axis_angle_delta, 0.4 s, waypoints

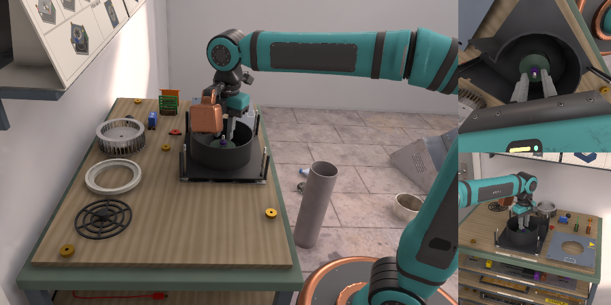R 575 -185 98, 0 0 -100, -92 39 0, 26. Camera 528 585 560, 3 -83 -56, -99 -8 7

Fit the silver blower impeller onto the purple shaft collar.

position: 4.6 -0.4 3.7; rotation: 0.15 0.16 -0.98 14.4; gripper: 2.9
